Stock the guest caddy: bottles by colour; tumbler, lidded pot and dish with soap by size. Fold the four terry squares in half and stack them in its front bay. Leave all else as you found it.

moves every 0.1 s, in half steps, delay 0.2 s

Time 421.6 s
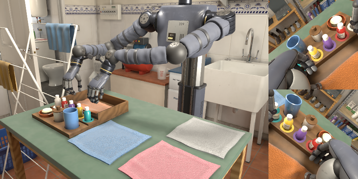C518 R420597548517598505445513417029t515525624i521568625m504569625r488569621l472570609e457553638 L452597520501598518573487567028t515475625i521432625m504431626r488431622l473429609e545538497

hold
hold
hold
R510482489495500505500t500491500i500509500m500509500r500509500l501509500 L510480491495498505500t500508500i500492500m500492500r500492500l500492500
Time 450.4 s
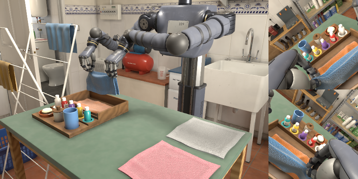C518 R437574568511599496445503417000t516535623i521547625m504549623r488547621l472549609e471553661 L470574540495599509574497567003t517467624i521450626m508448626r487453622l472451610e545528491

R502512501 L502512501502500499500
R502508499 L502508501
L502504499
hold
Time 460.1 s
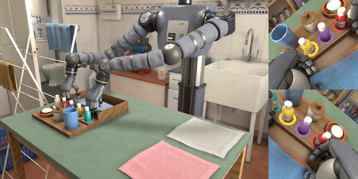C518 R418609546528594518448530420029t515526624i521569625m504571626r488568622l472571609e460563623 L451609518512594530571470564028t515475624i521431626m504432625r488432622l473430609e541541504

R506460507490500509500 L503460503490500509500e508480473
R508454508488500509500m500499500 L506454507487500512500
R508448508487500512500 L508446508487500512500
R509448510487500512500 L511448510487500512500
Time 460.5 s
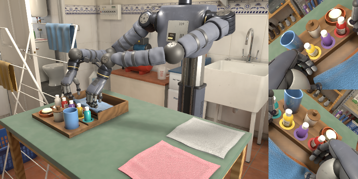C518 R418603546523597512446523419028t515526624i521569625m504569626r488568622l472571609e461562629 L451603519508596525572477565028t515475624i521431626m504432625r488432622l473430609e543538499

R508460506490498509500 L506460507490500509500
R505474503493500506500 L503474505493500506500
R501488502 L501488502
L500498500
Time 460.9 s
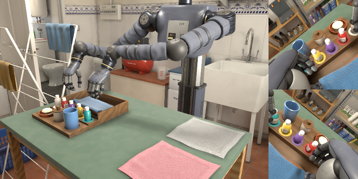C518 R420591548514599501445509417028t515526624i521569625m504568626r488568622l472571609e462560636 L453591520499599514573491567028t515475624i521431626m504432625r488432622l473430609e544534494

hold
hold
hold
Re487476514
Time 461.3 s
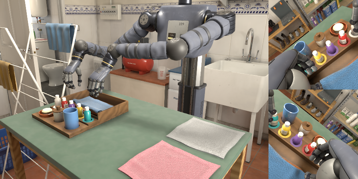C518 R420590548513599500445507417028t515526624i521569625m504568626r488568622l472571609e462560638 L453590520497599513573493567028t515475624i521431626m504432625r488432622l473430609e545533494

Re474452525
Re469442525
Re473444524
Re476444519
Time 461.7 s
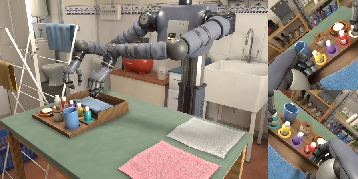C518 R420590548513599500445507417028t515526624i521569625m504568626r488568622l472571609e459555640 L453590520498599513574493567028t515475624i521431626m504432625r488432622l473430609e545533494

Re479446514
Re482450509
Re483456506
Re485458506
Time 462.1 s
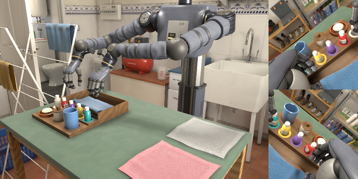C518 R420590548513599500445507417028t515526624i521569625m504568626r488568622l472571609e453542644 L453590520498599513574493567028t515475624i521431626m504432625r488432622l473430609e545533494

Re486458504
Re490466503
Re492470500
Re492470500
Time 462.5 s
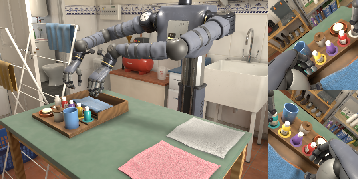C518 R420590548513599500445507417028t515526624i521569625m504568626r488568622l472571609e450533645 L453590520498599513574493567028t515475624i521431626m504432625r488432622l473430609e545533494

Rt500498500i500501500m500502500r500503500l500502500e491470498 Lt500502500i500499500m500498500r500498500l500498500
R510498497498500501500t500489500i500510500m500511500r500511500l500510500 L510498497t500510500i500490500m500489500r500489500l500490500
R521496494t500484500i500515500m500515500r500515500l500515500 L523496494498500501500t500515500i500485500m500484500r500485500l500487500
R545494490498502501500t500487500 L546494488497498503500t500513500e529494461
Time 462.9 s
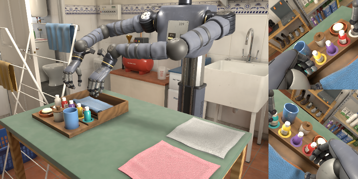C518 R420590548513599500445507417030t515525624i521570625m504569626r488570622l472572609e448526645 L453590520498599513574493567030t515476624i521431626m504431625r488430622l473428609e545533494

R566490485496504501500 L568490482497496505500r500493499
R578490482495504503500 L581488477497496505500l500497500
R581490479495504503500 L585488476497496503500l500497500
R581490479496504501500 L585490476499496502500e559498449
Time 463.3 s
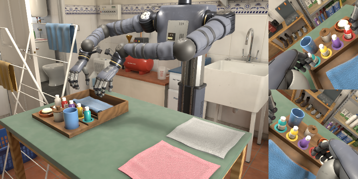C518 R431588546512599497443504418058t515510624i521584625m504583626r488584622l472586609e448525646 L464588517495599511572496569058t515489624i521417626m504416625r488416622l473416609e551533486

R581490477496504501500 L585492476499496502500e564494450
R586494472496504501500 L587494469499496502500e570496453
R590496464e492534454 L590496464e577496455
R591498460498502501500e491542442 L593498459498498501500e585496459
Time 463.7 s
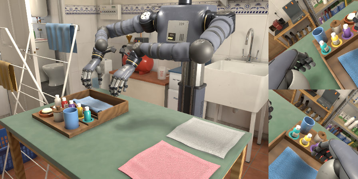C518 R449586541510599493440500420059t515510624i521584625m504583626r488584622l472586609e448528645 L483586512491599509570500571059t515490624i521417626m504416625r488415621l473414609e565533474

R593498459e495550433 L592498457e590494464
R593500459500502500500e501556423 L591500460500498500500e595492467
R591498460e507556416 L591500460500498500500e598488472
R591498460498502501500e514556412 L591498460500498500500e604486479
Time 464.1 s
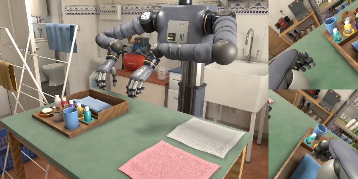C518 R467586533509599491439499421059t515510624i521584625m504583626r488584622l472586609e447538633 L501586504490599507569502572059t515490624i521417626m504416625r488415621l473414609e584532465

R591500460e521554406 L591498460500498500500e608484486
R593498459498502501500e528550402 L591500460500498500500e613482496
R593498459e531538397 L593498459500498500500e619478504
R593500459501502502500e539532395 L593498459498498501500e621474514
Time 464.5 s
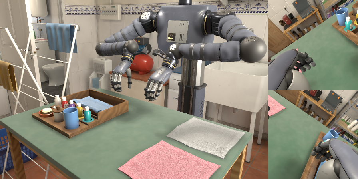C518 R490586523509599490438498422059t515510624i521584625m504583626r488584622l472586609e450550613 L524585494489599507568502574059t515490624i521417626m504416625r488415621l473414609e607529460

R591500460499502502500e548532399 L591500460498498501500e624472526
R591498460498502501500e556530405 L591500460500498500500e626468538
R591498462e563526409 L591498460501498502500e624464548
R591498460498502501500e569522416 L591496460
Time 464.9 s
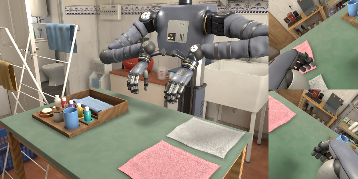C518 R510585514508599489436496423059t515510624i521584625m504583626r488584622l472586609e459558590 L544585485488599506567503575059t515490624i521417626m504416625r488415621l473414609e634524463

R589500460e573516423 L589498460500498500500
R587502461e573510431 L585500459
R581502460e571506438 L580502459500498500500
R576502460e565496440 L576504460
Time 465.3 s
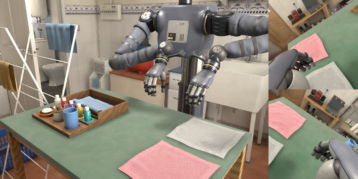C518 R530585505507599488435496424059t515510624i521584625m504583626r488584622l472586609e474563571 L564585476487599506566504575059t515490624i521417626m504416625r488415621l473414609e661515477

R576502460e553470433 L574504460
R574502458e546456432 L572502461
R570502459e554468447 L570502461
R556502469e551486466 L556502469
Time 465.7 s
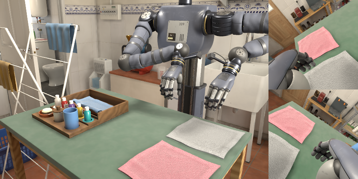C518 R548586496507599488435495424059t515510624i521584625m504583626r488584622l472586609e489561557 L581585467487599506565504576059t515490624i521417626m504416625r488415621l473414609e676508493

R539502482e537494482 L538500480
R518500491 L518500491
R505500497
L498500501
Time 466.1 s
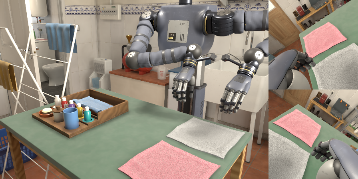C518 R559586490507599488435496424059t515510624i521584625m504583626r488584622l472586609e499556548 L592586461487599506565504576059t515490624i521417626m504416625r488415621l473414609e682503502

hold
hold
R500508500 L500508500
R499520498 L499520498
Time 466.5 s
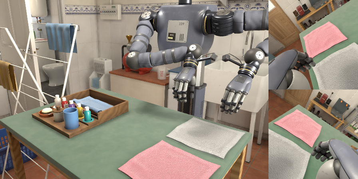C518 R559586490508599488435496424059t515510624i521584625m504583626r488584622l472586609e500556548 L592586461487599506565504576059t515490624i521417626m504416625r488415621l473414609e682503503

R498538494 L499538496
R498556492 L498556492
R499568490e507532521 L499568490
R499572490e515540527 L499572490
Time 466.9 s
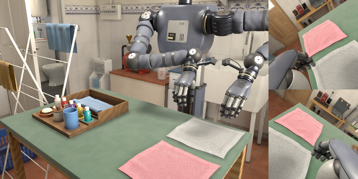C518 R559593489507599488435496424059t515510624i521584625m504583626r488584622l472586609e500558549 L592592460487599506565504576059t515490624i521417626m504416625r488415621l473414609e681504500

R499572490e521544534 L499570490
R500568492e523538533 L498568492
R500556494 L498558494
R499542496e513520517 L498542494
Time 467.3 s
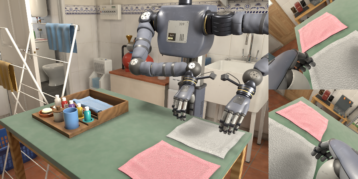C518 R559609486507599488435496424059t515510624i521584625m504583626r488584622l472586609e503566555 L592608458487599506565504576059t515490624i521417626m504416625r488415621l473414609e675510492

R499530498e510518514 L499530498
R500522500 L500520500
R500516500 L501516502
R500514500e497496497 L500514500
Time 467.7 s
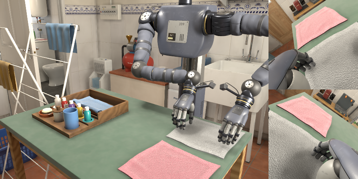C518 R559618485507599488435496424059t515510624i521584625m504583626r488584622l472586609e507571559 L592617457487599506565504576059t515490624i521417626m504416625r488415621l473414609e670513485

R500512500e497492495 L500512500
R500508500e499496498 L500508500
R499508502e500502500 L500506500
Rm500501500
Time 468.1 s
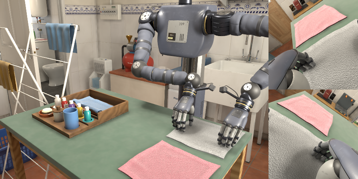C518 R559620485508599488435496424059t515510624i521584625m504583625r488584622l472586609e507570559 L592620457487599506565504576059t515490624i521417626m504416625r488415621l473414609e668514483

hold
Lm501501501
Rt500502501i500498501m500498500r500498500l500499500 Lt500498501i500501500m501502501r500502500l500502500
Rt500511500i500489500m500490500r500490500l500490500 Lt500489500i500510500m500510500r500510500l500510500
Rt500512500i500488500m500488500r500488500l500488500 Lt500488500i500512500m500512500r500512500l500512500
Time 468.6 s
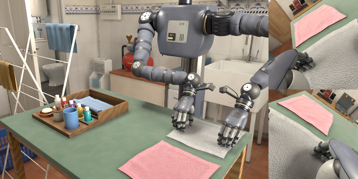C518 R559620486508599488436496424059t515510624i521584625m504584625r488584622l472586609e506570559 L592620457487599506565504576059t515490624i521417626m504416625r488415621l473414609e668515483

Ri500488500m500488500r500488500l500489500 Li500512500m500513500r500512500l500511500
Rt500510499i500497500m500498499r500496499l500497500 Lt501490499i500504499m500503499r500504500l500503500
R497508497t501526495i500490498m500494498r500497499l500498500 Lt502474495i500510497m500507498r500503500l500503500
Rt503540488i500483495m500490497r500497500l500498500 Lt504461488i500517495m500511496r500503500l500503500
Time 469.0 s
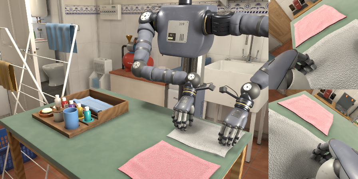C518 R560620486508599488436496424045t515514625i521572625m504576626r488573622l472574609e506570559 L592620458487599506565504576046t514487625i521428626m504424626r488427621l472425609e668515483

Rt503539487i500482495m500488498r500496500l500496500 Lt504462487i500517495m500512497
Rt502523491i500487496m500488498r500493500l501493500 Lt502477491i499514496m501512497r500507500l500506500
Rt500506499i500493499r500493500l501493500 L502500499t500493499i499509498m500507500r500508500l500507500
Rt499500502i500495500m500493500r500493500l500493500 Lt500501502i499506500m500504501l500507500
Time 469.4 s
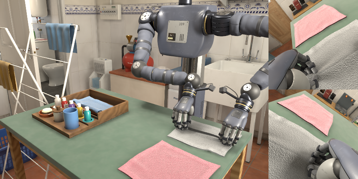C518 R559620485508599488436495424006t517544618i521559622m504570624r488569621l472571609e507570559 L592620457487599506565504576005t517456618i521440623m504433623r488431621l472429609e667515483

Rt499495503i500497500r500493500l500495500 Lt499505503i500504500r500507500l500506500
Rt499496502i500496500r500494500l500495500 Li500505499m500503500r500505500l500505500
Rt499495502i500497500r500494500 Lt499506503i500503500r500505500
Rt499494502i500499500 Lt499508503i500502500l500502500
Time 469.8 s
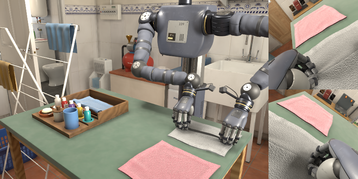C518 R559620485507599487436495424005t517543620i521559624m504566625r488563622l472563610e506570559 L592620457487599506565504576003t517457619i520440624m504437624r488438622l472437609e667515483

Rt499494502i500501500l500498500 Lt499508503i500501500m500501500l500502500
Rt499494502m500497500 Lt499506502r500502500
Ri500502501 Lt500504502i500499501m500500501
Rt500496501i500502501 Lt500503501
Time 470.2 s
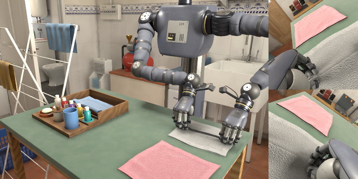C518 R559620485507599487436495424009t516537622i521557624m504565625r488561623l472559610e506570559 L592620457487599506565504576008t516464622i521442624m504439624r488442622l472441609e668515483

Lt500503501
Lm500501500r500503499l500502500
Rt500497501
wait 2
Rt499500500i500499500m500497500 L502502501t500499500i500502500r500501500
R503504505t501511497i499493498m500494499r500495498 L502500501t501488496i500508497m500504499
Rt502524491i499487495m501491497r500494497 Lt503475490i499514494m500507497
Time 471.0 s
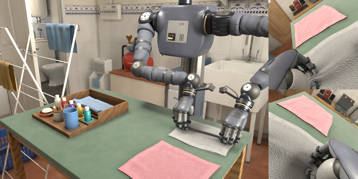C518 R559620485507599487436495424014t516533623i521559625m504564625r488560623l472558610e506570559 L592620457487599506565504576012t515467624i521441625m504439625r487444622l472444609e668515483

Rt504532484i499482492m501488495r501493497l500499500 Lt504467484i499518492m501510496r500502500
Rm501488495l500498500
Rr500498499 Li500518493l501501500
Ri499484493m500489496r500499500 Lt504471485i500519492m500509497r500503499
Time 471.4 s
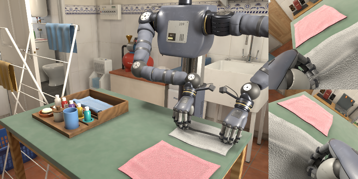C518 R559620485507599488436495424004t516539622i521555624m504562625r488555620l472558610e507570559 L592620457487599506565504576004t515462622i520444624m504442624r487444622l472444609e668515483

Rt503528485m500489496r500499500l500498500 Lt504470485l500502500
Ri498483493m500488496 Li495519492m500510496r500504499l500502500
R499504502t502528485 Lt501468484i491517493m500510496l500502500
Rt503529485i497482493m500488496r500498500l500499500 Li492518492r500503500l500502500
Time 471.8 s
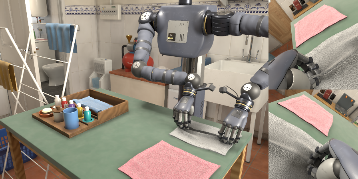C518 R559620485507599488436495424002t517540622i523555624m504560625r488553620l472556610e507570559 L592620457487599506565504576003t519462623i529446624m504443624r487446622l473445609e668514483

Rl500499500 L502500499t503468484i496521491m501510496l500502500
R499500502t503530484i497482492m501488495l500498500 L502498499t503468483m501511496r500502500l500502500
R499496502t502531484m501487495r500498499e504508509 L502494499i497522490
R499490502 L501486498i501523490r500502500l500501500
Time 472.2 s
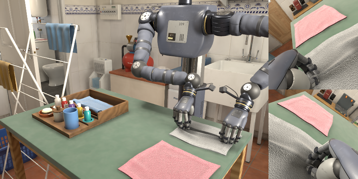C518 R559620485508599487436495424002t518540622i525554625m504560625r488552620l472555610e507570559 L592620457487599506565504576002t516461623i523444625m503444624r487449622l472447609e668514483

R499484502t505530484i500481491 L500480500t504468483l500501500
R498478501t506531484i501480491l500499500 L498478501t503467483i498523490
R498476501 L500476500m502511495
R500478500 L500476500i499524489r500501500l500501500
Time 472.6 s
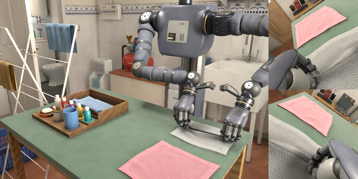C518 R560618485508599488436496424001t514541622i519555625m504558625r488551620l472553610e507571560 L592617457487599506565504576001t516460623i520444626m503445625r487451622l472449609e669513485

R501480502m500488495e502502501 L500480500t504467482
R501484502m500488495e503504503 L500486500i499525489
R500490500t503531483i496480491l500499500 L500490500m500512494r500501500
Rt503532483m501488495 Ll500501500
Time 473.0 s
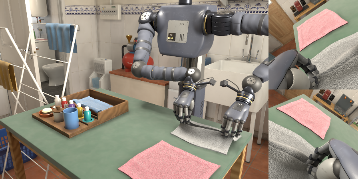C518 R559613485508599488435496424000t517541623i523554625m504558625r488550619l472552610e507571559 L592612457487599506565504576001t517460623i522444626m505444626r487452622l472450609e672512488

R498498501i496479491 L500498500t503466482
hold
Rt504533482i498478490m501488494l501499500 L500500500
R500500500m501487494 Lm501512494
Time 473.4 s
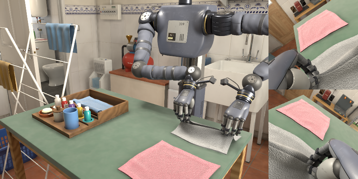C518 R559611485508599488435496424000t516541623i522554626m504556626r488550619l472551610e507571559 L592611457487599506565504576001t517460623i521444626m504445625r487453622l472451609e673512489

R500498500l500499500 L500498500
R500494500 L500494500
R500484500i499478490 L500484500
R498476501t505534482 L500476500
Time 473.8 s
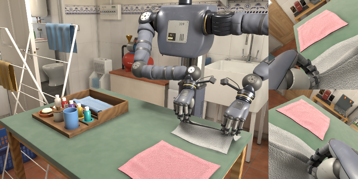C518 R559611485508599488435496424000t515540623i520554626m504556626r488550619l473550610e507571559 L592611457487599506565504576001t517460624i521444627m505445626r487453622l472451609e673512489

R498468501l500499500 L500468500
R498464501 L500464500
R500462500i498477489 L498460501
R500460500e493482481 L498460499
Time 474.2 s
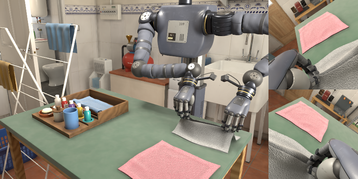C518 R559606485508599488435496424000t515540623i521554626m504556626r488550619l472550610e507570558 L592606457487599506565504576001t517460624i521444627m505445626r487453622l472451609e675510491

R498460499e485470473 L499460498
R498460499e488470476 L500462500
R496460501e492480486 L496462501
R495462503e488480487 L492462502
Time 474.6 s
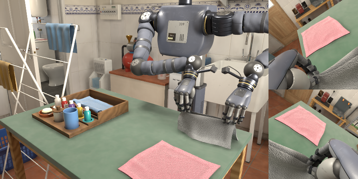C518 R559598485508599488435495424000t516540624i521554626m504556626r488550619l472549610e505566554 L592597457487599506565504576001t517460624i521444627m505445626r487453622l472451609e678507496

R486462508e477472483 L487462507
R476464512e463466485 L478464512
R469466516e453462487 L469466516
R462468520e446454489 L461466518500502500500
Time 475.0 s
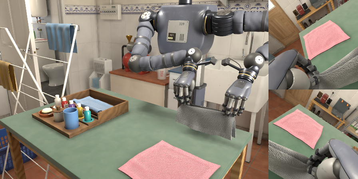C518 R558589486508599488435495424000t516540624i521554626m504556626r488550619l472549610e502560551 L590588457487599506565504576001t517460624i521444627m505445626r487453622l472451609e680505498

R458468521e440446491 L458466521
R458466521502498499500e440442493 L458468523
R460466523e444442498 L460468523
R460468523e447448503 L460468523
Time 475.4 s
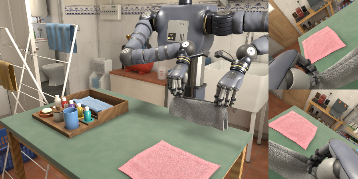C518 R550582490508599487435495424000t516540624i521554626m504556626r488550619l472549610e490550548 L582581461487599506566504575001t517460624i521444627m505445626r487453622l472451609e678506496

R458470523e448446507 L457468524500502500500
R455472524502498499500e449460517 L455472524
R449478526e450480530 L449478526499502498500
R445486529502498499500e450490538 L445488529501502498500
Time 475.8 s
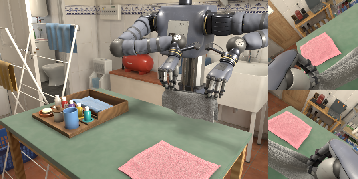C518 R541574495508599488436496423000t516540624i521554626m504556626r488550619l472549610e478538549 L573574467487599506566504575001t517460624i521444627m505445626r487453622l472451609e674509490

R442490532e448492545 L442492532
R441496534502498499500e447492551 L438494533499502498500
R438498533502496501500 L438496533499504498500
R438496533 L439496535
